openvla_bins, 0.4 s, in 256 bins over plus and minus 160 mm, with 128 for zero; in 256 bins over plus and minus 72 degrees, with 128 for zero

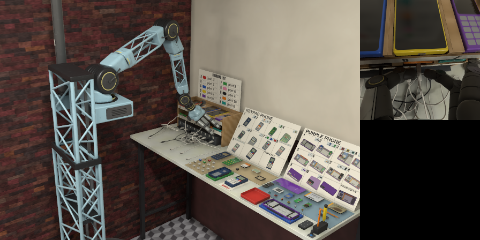R 169 41 2704, 53 66 53, 51 25 -82, 17, tips 0 -21 158, 30 118 163, 0 19 161, -30 120 160. Camera 1063, 1 -94 -34

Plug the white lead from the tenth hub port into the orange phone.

126 133 129 123 128 126 27 128 128 128 128 129 128 128 128 128 128 128 128
